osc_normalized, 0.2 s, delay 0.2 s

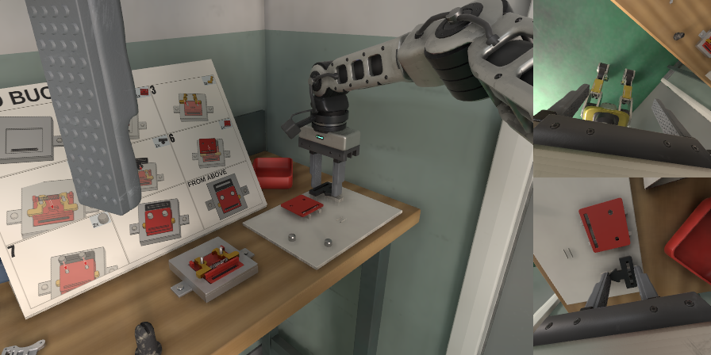R 389 -667 29, 0 0 -100, 93 -36 0, 42. L 279 -22 320, 0 0 -100, 0 -100 0, 110. Camera 180 -6 369, 42 -80 -42, -89 -45 -3

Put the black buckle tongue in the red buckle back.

[0.001, 0.004, 0.082, 0.000, 0.000, 0.000, 0.44, 0.000, 0.000, 0.000, 0.000, 0.000, 0.000, -1.00]
